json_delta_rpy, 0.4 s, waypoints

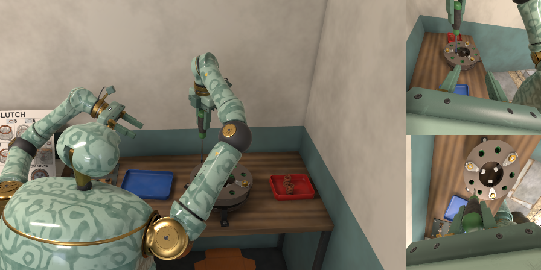R 581 -204 298, -1 1 -100, -61 -79 -1, 29. L 494 9 285, 0 -91 -42, -100 0 0, 52. Base. Camera -515 -482 991, 81 21 -55, 26 -97 2

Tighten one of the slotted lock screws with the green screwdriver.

{"right": {"position": {"x": 30.9, "y": -56.3, "z": -15.8}, "rotation": {"roll": -0.8, "pitch": -0.8, "yaw": -14.3}, "grip": 0.00}, "left": {"position": {"x": 0.1, "y": 0.2, "z": -0.1}, "rotation": {"roll": -0.1, "pitch": 0.0, "yaw": 0.0}}, "base": {"forward": 0.0, "left": -0.1, "turn_left": 0.0}}
